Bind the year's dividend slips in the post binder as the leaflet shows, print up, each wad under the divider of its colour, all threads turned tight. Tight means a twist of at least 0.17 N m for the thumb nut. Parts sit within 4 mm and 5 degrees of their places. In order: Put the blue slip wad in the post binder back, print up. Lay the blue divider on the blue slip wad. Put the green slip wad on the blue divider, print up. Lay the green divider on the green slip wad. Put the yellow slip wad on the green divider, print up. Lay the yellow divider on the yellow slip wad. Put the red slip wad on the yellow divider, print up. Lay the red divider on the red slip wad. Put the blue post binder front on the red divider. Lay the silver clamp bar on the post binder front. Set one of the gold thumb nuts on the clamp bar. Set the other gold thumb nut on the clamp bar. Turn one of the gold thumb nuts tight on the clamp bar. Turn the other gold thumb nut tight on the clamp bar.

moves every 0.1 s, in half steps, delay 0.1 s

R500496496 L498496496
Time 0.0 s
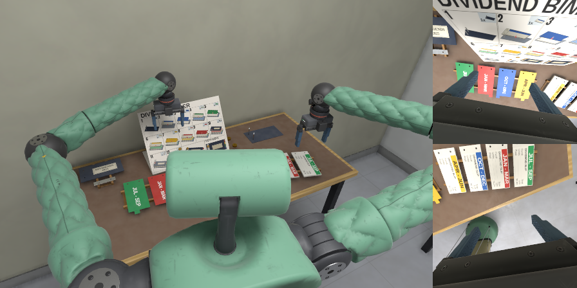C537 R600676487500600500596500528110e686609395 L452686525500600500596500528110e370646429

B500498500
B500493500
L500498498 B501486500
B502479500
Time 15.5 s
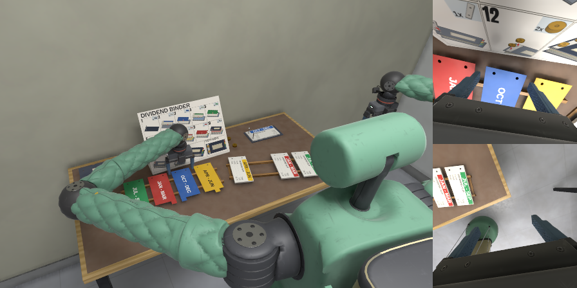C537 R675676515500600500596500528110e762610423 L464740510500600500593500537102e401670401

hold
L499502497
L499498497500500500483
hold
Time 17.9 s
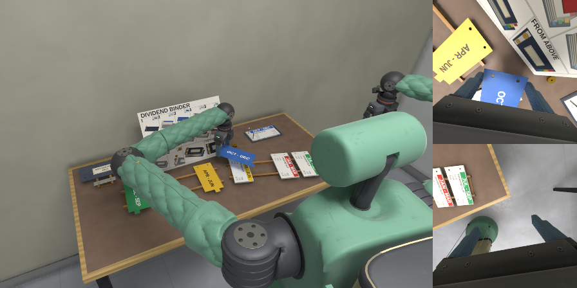C537 R676676515500600500596500528110e762609423 L514725534500600499546501589089e431668443

L585496590502442501500
L578496595503442499500e613506576
L575496598503442499500e621502573
L576496601502444501500e633502569
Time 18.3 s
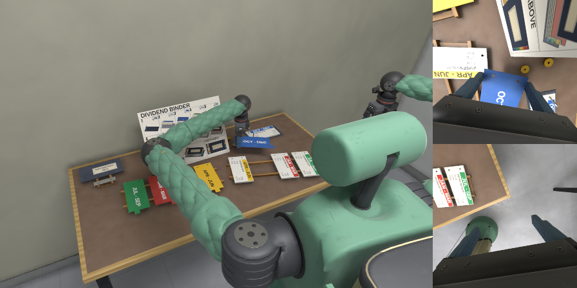C537 R676676515500600500596500528110e762609423 L536726555500600499500501600089e453670460

L574502600502452501500e642502564
L575508598502462501500e652502558
L567514592503476499500e655504550
L562516584504486500500
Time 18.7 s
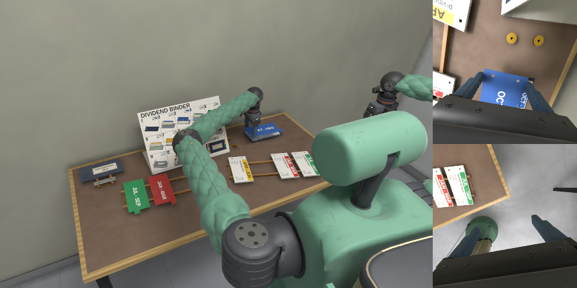C537 R676677515500600500596500528110e762609423 L553727577500600498465501593089e480669474

L544514563
L527510538
L508502517
L498498504500500500500
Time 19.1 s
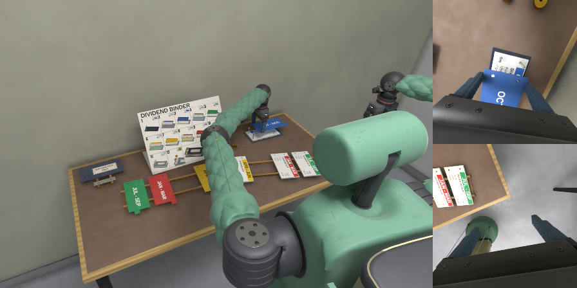C537 R676677515500600500596500528110e761608423 L564730592500600500458500591089e504669479

hold
hold
L484498491
L469500486500502500500
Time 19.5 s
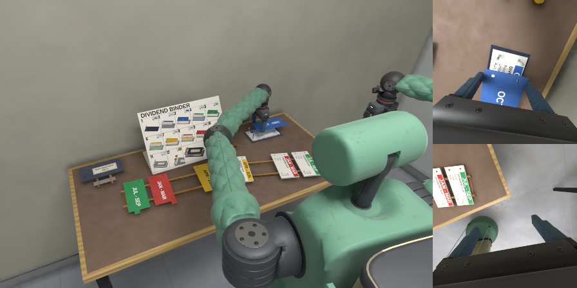C537 R675676515500600500596500528110e762608423 L565731593500600500458500591089e506669480

L461502485
L465502485501502498500
L478506490
L493508495500502500500
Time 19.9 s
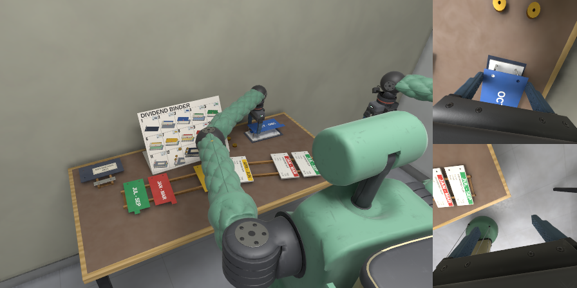C537 R675676515500600500596500528110e762608423 L558732590500600500460500591089e497671478

L502510496
L500510496e526504505
L499512497
L496508498
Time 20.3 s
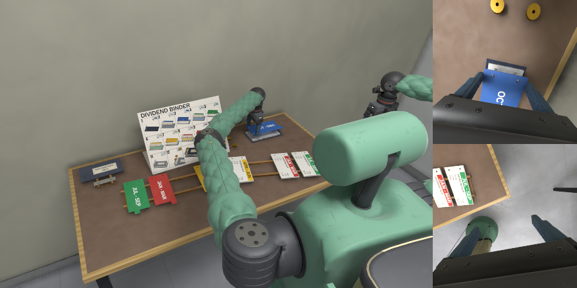C537 R676676515500600500596500528110e762609423 L557735590500600500460500592090e497672478

hold
hold
L500496496
hold
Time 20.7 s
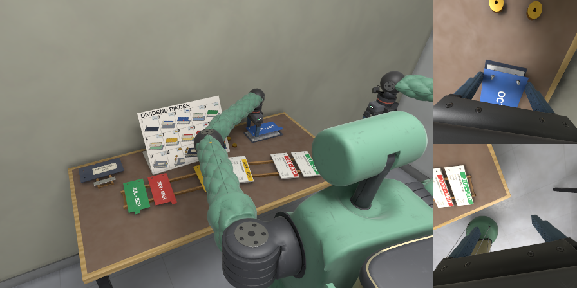C537 R675676515500600500596500528110e762609423 L557736590500600500460500592089e497672478

hold
hold
L499512497
L499524497
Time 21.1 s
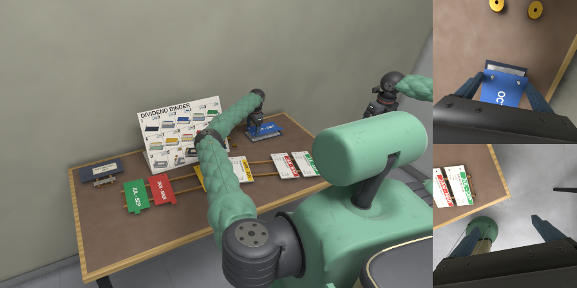C537 R676676515500600500596500528110e762609423 L557736590500600500460500592089e497672478

L499530497
L498522499500500500513
L499512497
hold
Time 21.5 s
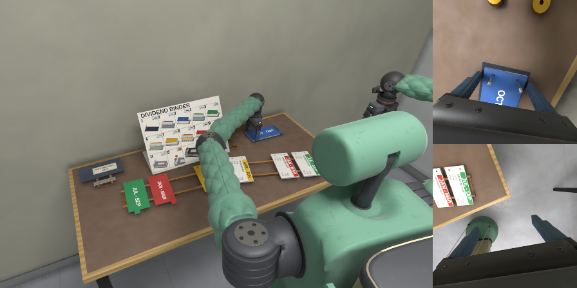C537 R676676515500600500596500528110e762609423 L557742590500600499460501592097e498676477

hold
hold
hold
L499474497
L502450496
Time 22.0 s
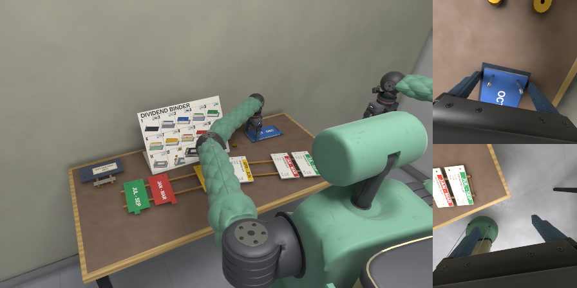C537 R676676515500600500596500528110e762609423 L557743590500600499460501592102e499676477

L512422488502514501500e510464507
L526410474500530500500e507460505
L548434460500552500500e511476505
L571472448500574500500e520494504
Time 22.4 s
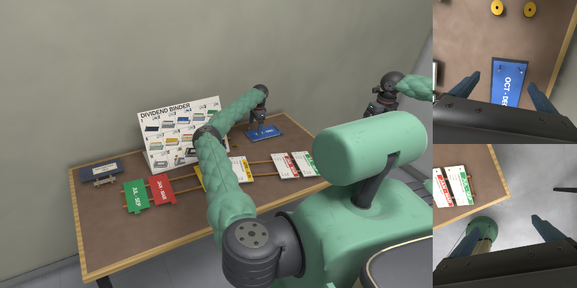C537 R676676515500600500596500528110e762609423 L561727587500600500476500597102e495669478

L578494442500582500500e523506503
L578496442498582499500e527508503
L577498438498584499500e530506507
L579496439500584500500e531504505
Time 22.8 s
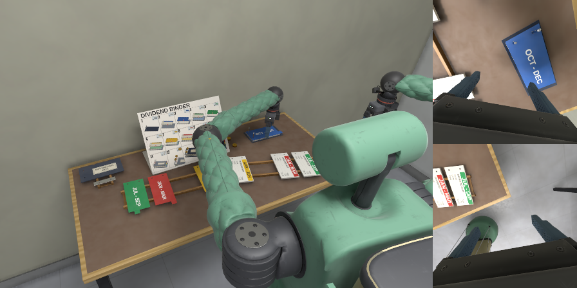C537 R676676515500600500596500528110e762609423 L576726577500600500529500596102e495668478

L577494440500584500500e538506508
L576496442498582499500e542506508
L581502439498582499500e547508507
L585508437498578499500e551510507
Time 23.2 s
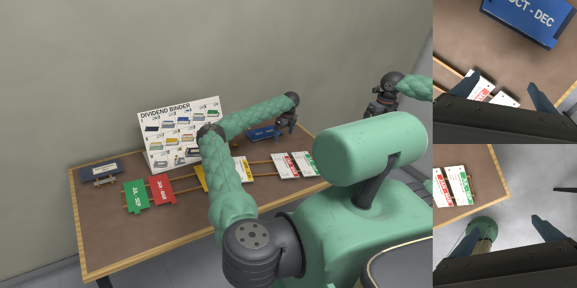C537 R676676515500600500596500528110e761609423 L595726562499600500584500554102e499667479

L585524435500562500500e554520506
L576538442501542498500e550528505
L557538455499522497500
L533526471500508500500
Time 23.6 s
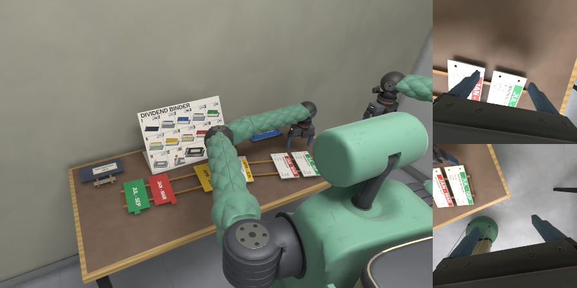C537 R676676515500600500596500528110e761609423 L613732550500600500599500515102e507670480

L515512485
hold
hold
hold
L496510498
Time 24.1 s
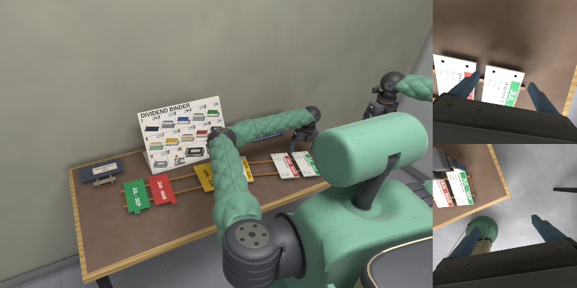C537 R676676515500600500596500528110e761609423 L616735548499600500599500514102e509672480

L496524498
L497530497500498500500
L497524497
L497512497
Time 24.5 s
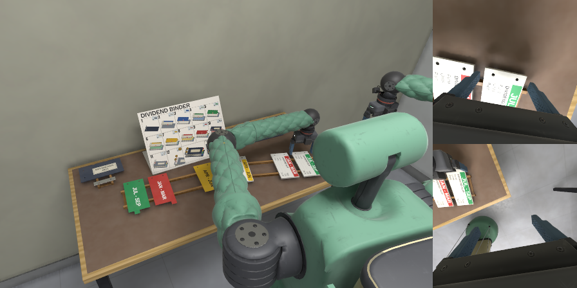C537 R676676515500600500596500528110e761609423 L616740548499600500599501514102e509675479

hold
hold
L499496497500500500483
hold
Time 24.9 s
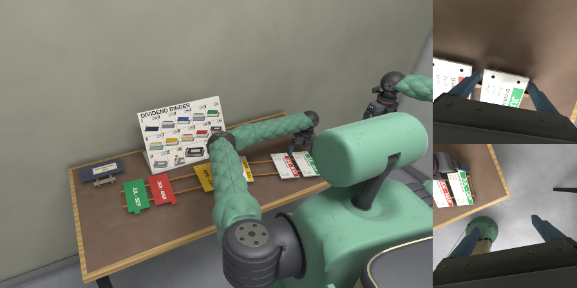C537 R676676515500600500596500528110e761609423 L616742547499600500599501515102e509676479

hold
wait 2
L499496497501500498494
hold
hold
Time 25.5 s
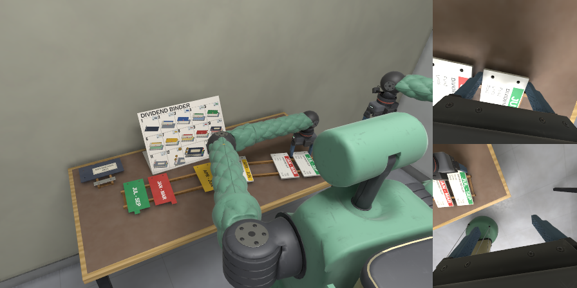C537 R676676515500600500596500528110e761609423 L616742547500600500599500515090e509676479

L499474497500500500500
L498450499500496500500
L487424510500480500500e508464506
L471416520500462500500e500462504
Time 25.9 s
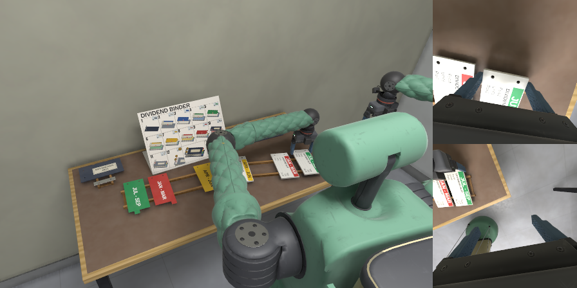C537 R676676515500600500596500528110e761609423 L616737548500600500599500516090e509674479

L456440535500440500500e497480501
L444478548498422499500
L438496552500416500500e500508500
L438498552500414500500e500504500
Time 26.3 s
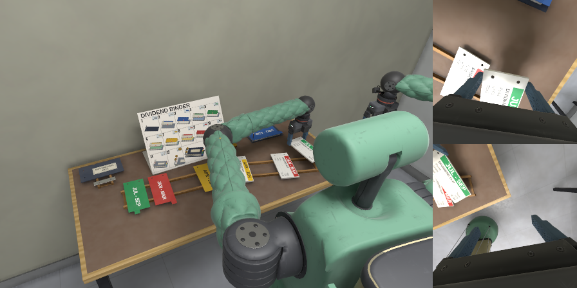C537 R676676515500600500596500528110e761608423 L607725555500600500583500555090e505669480

L438494552500414500500e503506499
L441494550500414500500e509508500
L439496550502414501500e509508500
L438498552502414501500e514506502
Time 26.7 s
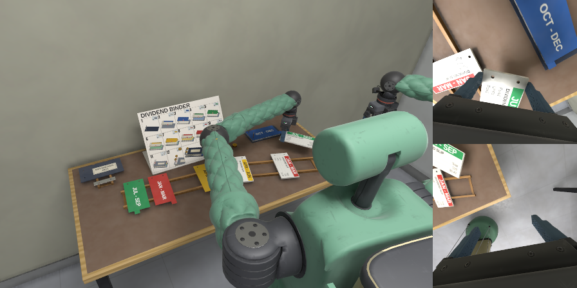C537 R676676515500600500596500528110e761608423 L594725567500600499533501594090e502669479

L430500559500420500500e521502503
L421504566500428500500
L414510572502448501500
L420516568502472501500
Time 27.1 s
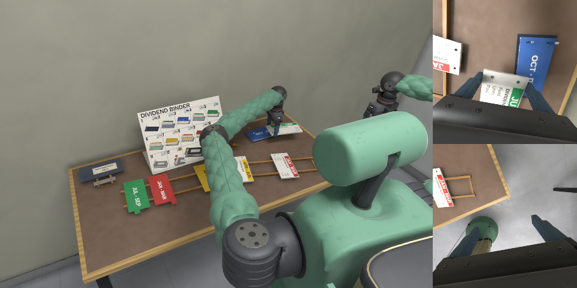C537 R676676515500600500596500528110e761608423 L579726581500600499472501596090e502669479

L438512552
L460508533
L481500514
L493496501
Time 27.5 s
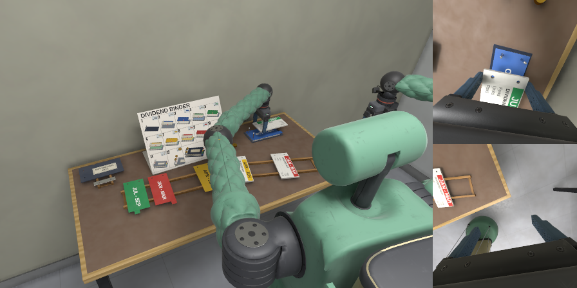C537 R676676515500600500596500528110e762609423 L565730593500600499460501591090e506669480

hold
L499496497501500498500
L497496497
L484498491
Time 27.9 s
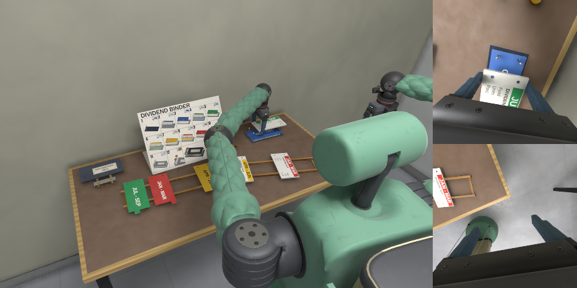C537 R676676515500600500596500528110e762609423 L564730593500600500460500592090e506669480

L471500485e492504499
L464502482e482504496
L468500484501502498500
L479506489
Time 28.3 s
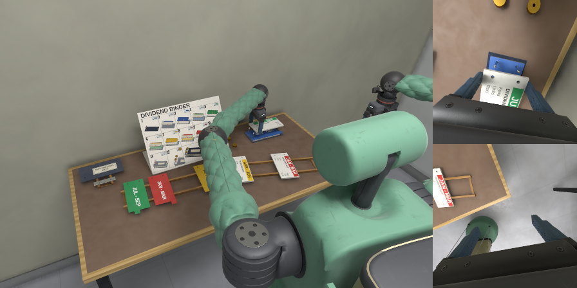C537 R675676515500600500596500528110e761609423 L559731591500600500460500592090e500670479

L492508494
L500510496
L501510498
L499510497
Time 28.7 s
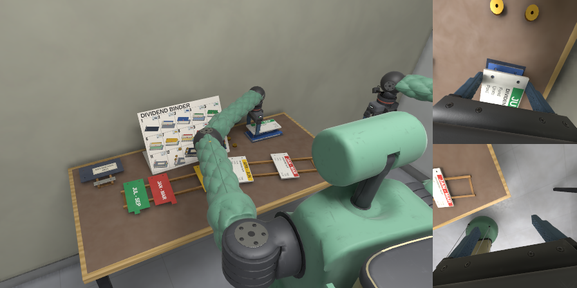C537 R676676515500600500596500528110e762609423 L557733590500600500461500592090e496671478

L498508495
L497504497500500500500
hold
hold
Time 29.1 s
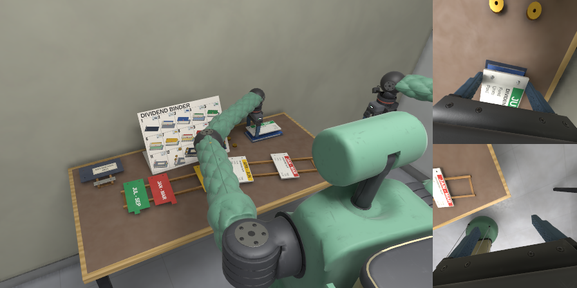C537 R676676515500600500596500528110e762609423 L557736590500600500461500592090e497673478

hold
L500510496
L500524496
L499528497
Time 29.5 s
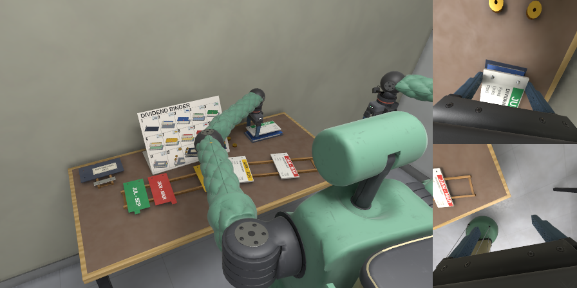C537 R676676515500600500596500528110e762609423 L557736590500600500461500592090e497673478

L498522499500500500512
L499512497
hold
L500496496
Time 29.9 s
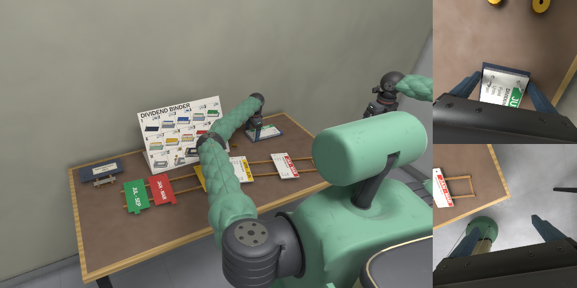C537 R676676515500600500596500528110e762609423 L557742590500600499461501592101e499676477

hold
hold
hold
L499472497
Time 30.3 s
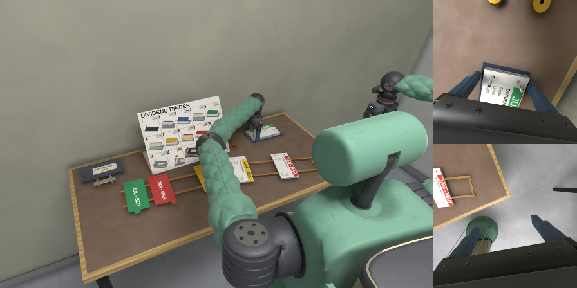C537 R676676515500600500596500528110e762609423 L557742590500600499461501592102e499676477

L496446494500504500500e513474506
L480420480502520501500e478464501
L462412462500538500500e447464492
L441440441501562498500e417484481
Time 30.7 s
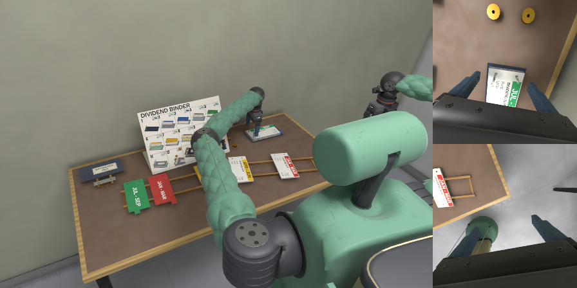C537 R676677515500600500596500528110e762609423 L554730588499600500471500596102e493671477

L426474426500580500500e399500467
L415496419498586499500e396510459
L417500420498588499500e402508455
L418500418498590499500e405502452
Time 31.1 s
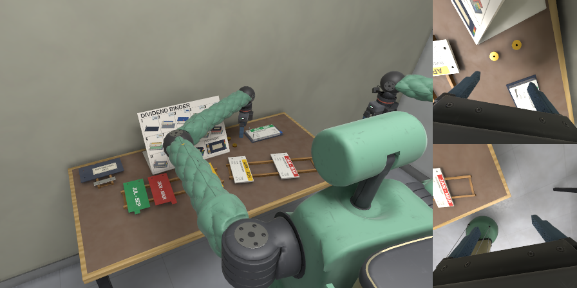C537 R675676515500600500596500528110e762609423 L538725572500600501529499596102e469668469

L419498416498590499500
L409498414497586501500
L399498412497578501500
L393498416498560499500e409498428
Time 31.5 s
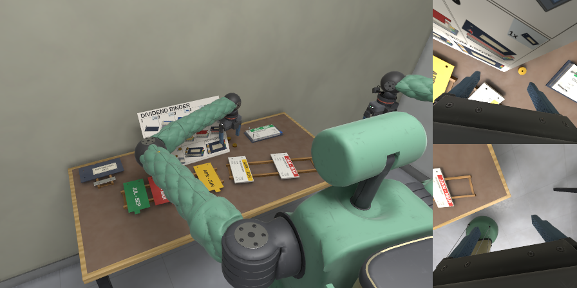C537 R676676515500600500596500528110e762609423 L520725554499600500581500559102e445668455

L385500419498540499500e412496422
L382498424498520499500e421502422
L381500428e425504417
L381498433e430498415
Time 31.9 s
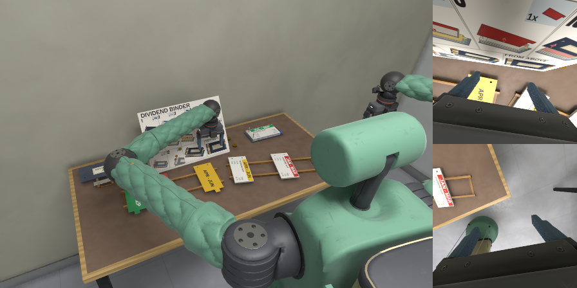C537 R675676515500600500596500528110e762609423 L495725537500600500593500537102e424667436

L383498433e439498419
L377498431e439496410
L381498433e448498414
L379498432e451498408
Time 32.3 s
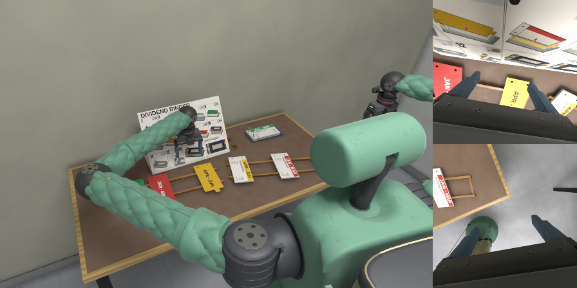C537 R675676515500600500596500528110e762610423 L470725523500600500593500537102e409665416

L380498430e455494408
L380498430e459494408
L383496433e468498414
L383502433e473496418
